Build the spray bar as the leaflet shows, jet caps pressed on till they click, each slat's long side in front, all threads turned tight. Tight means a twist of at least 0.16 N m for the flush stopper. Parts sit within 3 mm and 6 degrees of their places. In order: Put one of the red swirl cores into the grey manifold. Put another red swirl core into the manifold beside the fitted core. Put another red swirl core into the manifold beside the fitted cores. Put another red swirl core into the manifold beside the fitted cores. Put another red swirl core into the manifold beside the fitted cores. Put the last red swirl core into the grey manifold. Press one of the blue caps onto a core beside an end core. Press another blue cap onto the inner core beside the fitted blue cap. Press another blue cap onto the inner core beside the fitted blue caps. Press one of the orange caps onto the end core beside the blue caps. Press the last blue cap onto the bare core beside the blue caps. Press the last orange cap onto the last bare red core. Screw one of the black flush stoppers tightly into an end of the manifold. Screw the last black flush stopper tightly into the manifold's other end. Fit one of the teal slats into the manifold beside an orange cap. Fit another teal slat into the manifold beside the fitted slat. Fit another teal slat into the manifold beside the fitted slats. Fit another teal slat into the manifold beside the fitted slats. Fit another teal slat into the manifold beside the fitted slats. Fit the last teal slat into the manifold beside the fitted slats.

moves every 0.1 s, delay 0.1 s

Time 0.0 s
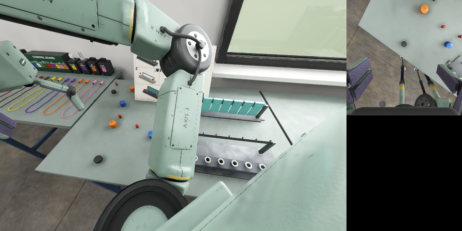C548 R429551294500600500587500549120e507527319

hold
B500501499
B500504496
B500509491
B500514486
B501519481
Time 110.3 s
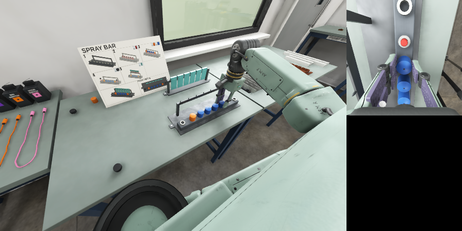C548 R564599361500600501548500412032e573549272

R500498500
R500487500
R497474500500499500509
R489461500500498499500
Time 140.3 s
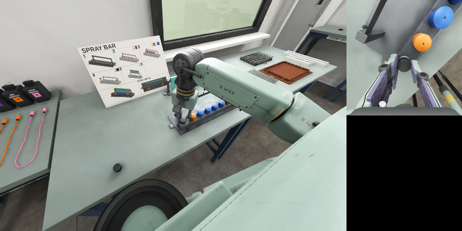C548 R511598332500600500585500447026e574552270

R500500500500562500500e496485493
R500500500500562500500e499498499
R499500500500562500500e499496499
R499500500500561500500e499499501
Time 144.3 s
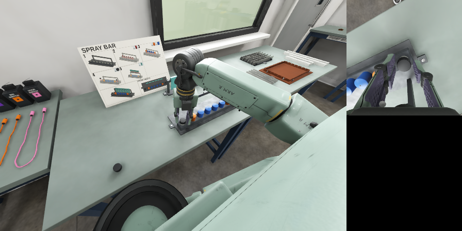C548 R511598333500600500404500473037e575554271

R500500500500439500500e500501501
R500500500500439500500e500498499
R500500500500438500500e500500500
R500500500500438500500e500499499
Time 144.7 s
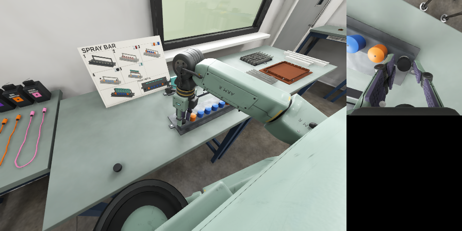C548 R511598333500600500449500414037e575554271

R500500500500439500500e500499499
R500500500500439500500e500501501
R501500500500437500500e500498499
R500500500500438500500e500502501
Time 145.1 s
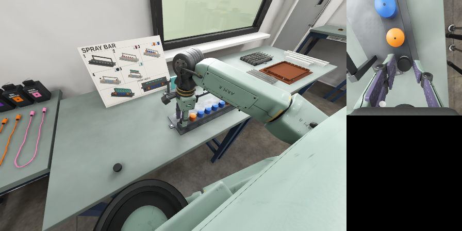C548 R511598333500600500544500410037e575553270

R500500500500439500500e500499499
R500500500500438500500e500500500
R501500500500442500478e500498499
R500500500500463500500
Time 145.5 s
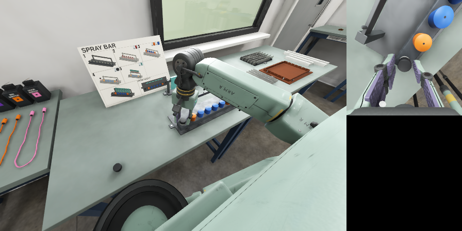C548 R511597333500600500594500466037e575553270

R500500500500486500500
R500500500
hold
hold
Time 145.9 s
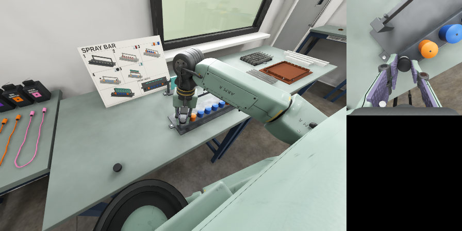C548 R511598332500600500599500487026e575554271

R500500500500504500500
R500500500500524500500
R499500500500547500500e495476490
R499500500500559500500
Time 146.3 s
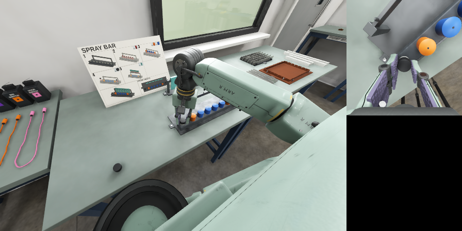C548 R511598332500600500594500466026e575552270

R499500500500561500500e496483493
R499500500500562500500e499496498
R499500500500561500500e500499499
R499500500500562500500e500501500
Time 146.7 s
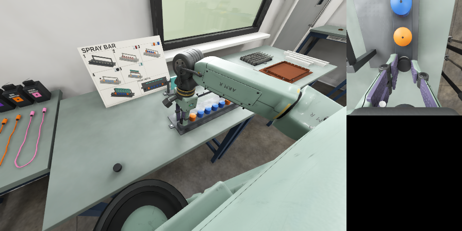C548 R511598332500600500524500403026e573545267

R499500500500562500500e499497499
R499500500500562500500e500500501
R499500500500561500500e501503502
R499500500500561500500e500500501
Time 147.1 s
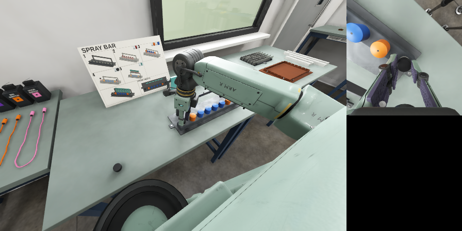C548 R511598333500600500449500414026e573544266

R499500500500561500500e500501501
R500500500500561500500e499497499
R500500500500561500500e499499500
R500500500500562500500e501503501
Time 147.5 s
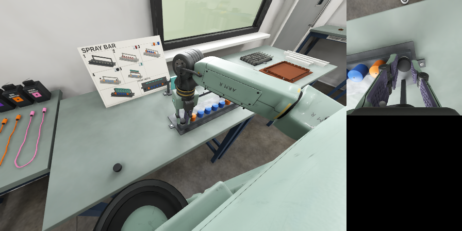C548 R511598333500600500402500482026e573544267

R499500500500563500500e499500502
R499500500500562500500e500500501
R500500500500561500500e501503502
R500500500500561500500e500500500
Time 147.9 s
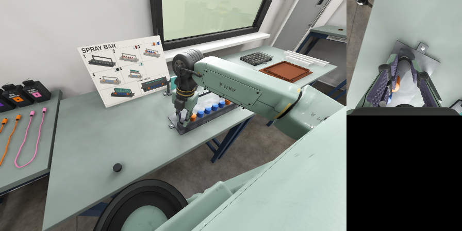C548 R511598333500600500424500565026e573544267

R500500500500561500500e500500500
R500500500500562500500e499497499
R500500500500557500500e500501501
R500500500500538500500
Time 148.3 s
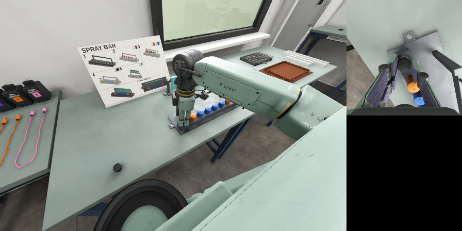C548 R511598333500600500500500600026e573544267

R499500500500515500500
hold
hold
R500500500500499500511
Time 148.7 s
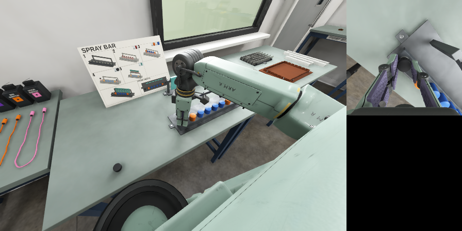C548 R511598333500600500523500597026e572544267

R500500500500495500500
R500500500500475500500e504516507
R499500501500453500500
R500500501500441500500
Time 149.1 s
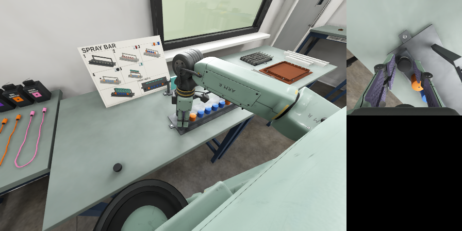C548 R511598333500600500500500600037e573546268

R500500500500440500500e503513505
R500500500500438500500e501507503
R500500499500438500500e499499500
R499501500500438500500e500499499
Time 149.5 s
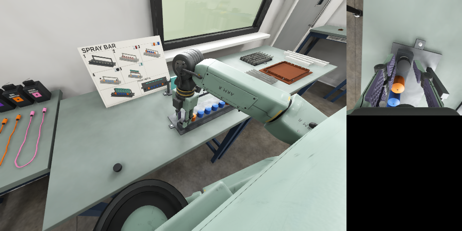C548 R511598333500600500418500557037e575554271

R500500500500438500500e500499500
R500500500500439500500e500498499
R500500500500437500500e500501501
R500500499500438500500e499498499
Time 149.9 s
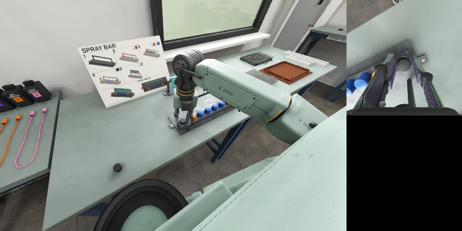C548 R511598333500600500401500483037e575553270

R500500499500440500500e500504502
R500500500500438500500e500500500
R500500500500438500500e500502501
R500500500500438500500e500500500
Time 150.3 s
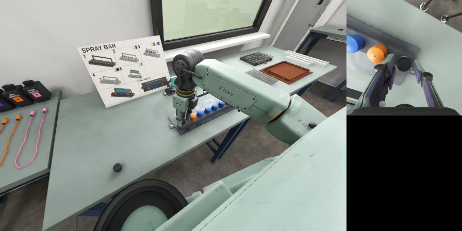C548 R511598333500600500458500409037e575554271

R500500500500438500500e500499499
R500500500500438500500e500500500
R501500500500439500500e500498499
R500500500500438500500e500501501
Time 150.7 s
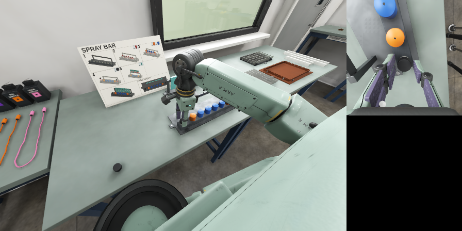C548 R511598333500600500543500410037e575554270

R501500500500437500500e500498499
R500500500500438500500e500499499
R500500500500443500478e500498499
R500500500500463500500
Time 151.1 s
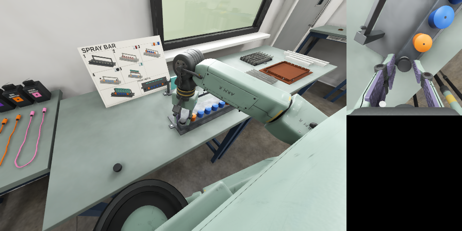C548 R511598333500600500597500474035e575553270

R500500500500485500500
hold
hold
hold
